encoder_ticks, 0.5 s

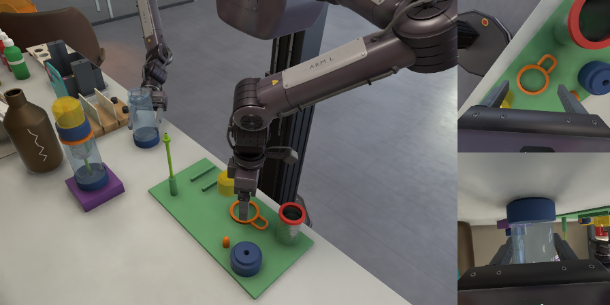R joints 48 59 -119 104 35 5 52, 407 -95 866, 58 74 -34, -79 61 0, 70. L joints 85 74 -121 118 -58 -17 84, 326 316 861, 0 0 -100, 71 70 0, 91. Torso joints 811. Base. Camera 668 718 1454, -44 -62 -65, -82 58 1
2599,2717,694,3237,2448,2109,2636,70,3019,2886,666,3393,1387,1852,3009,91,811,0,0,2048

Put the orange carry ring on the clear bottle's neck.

2599,2717,694,3236,2448,2109,2637,60,2959,2837,655,3334,1458,1839,2991,91,811,0,0,2048
